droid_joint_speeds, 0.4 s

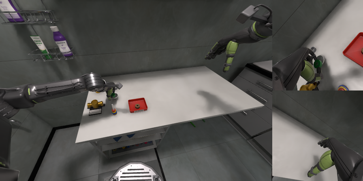R joints 100 66 -59 99 -99 98 -151, 474 -365 307, 0 0 -100, 100 0 0, 96, tips 15 -12 123, 21 106 124, 4 106 125, -13 107 122, -28 104 102. L joints 88 46 -93 113 53 -70 68, 514 143 60, 1 0 -100, -99 12 -1, 15, tips 17 -25 106, 17 -66 108, 6 -45 63, -10 -43 56, -22 -42 51. Torso joints 306. Camera 105 -3 495, 72 -1 -69, -2 -100 0

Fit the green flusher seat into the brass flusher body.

[0.01, -0.01, 0.00, -0.01, 0.00, 0.01, 0.00, 0.00, 0.000, 0.000, 0.000, 0.000, 0.000, 0.000, 0.000, 0.000, 0.000, 0.000, 0.000, 0.000, 0.000, 0.000, 0.000, 0.01, 0.63, 0.02, 0.21, 0.09, 0.13, -0.24, 0.88, 0.000, 0.000, 0.000, 0.000, 0.000, 0.000, 0.000, 0.000, 0.000, 0.000, 0.002, 0.002, -0.001, 0.000, 0.002, -0.003]
